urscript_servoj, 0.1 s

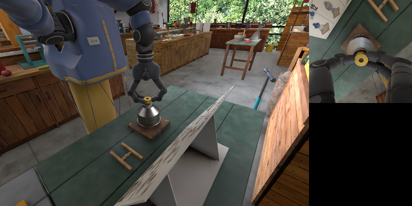R joints 121 34 -121 124 -66 14 -40, 629 -147 143, -1 0 -100, -81 -58 1, 27, tips 0 -25 158, 15 23 159, -15 25 160. Torso joints 629. Base. Camera 977 -546 452, -53 67 -52, 80 60 -3
servoj([2.1097, 0.5892, -2.1197, 2.1596, -1.1445, 0.2453, -0.6921])
rq_move(210)
set_thumb([0.000, -0.025, 0.158])
set_index([0.015, 0.023, 0.159])
set_middle([-0.015, 0.025, 0.160])
set_torso([0.629])
set_base([0.000, 0.000, 0.0000])

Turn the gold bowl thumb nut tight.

servoj([2.0947, 0.5937, -2.1008, 2.1624, -1.1563, 0.2403, -0.2784])
rq_move(235)
set_thumb([0.000, -0.021, 0.156])
set_index([0.015, 0.020, 0.158])
set_middle([-0.015, 0.020, 0.158])
set_torso([0.630])
set_base([0.000, 0.000, 0.0007])
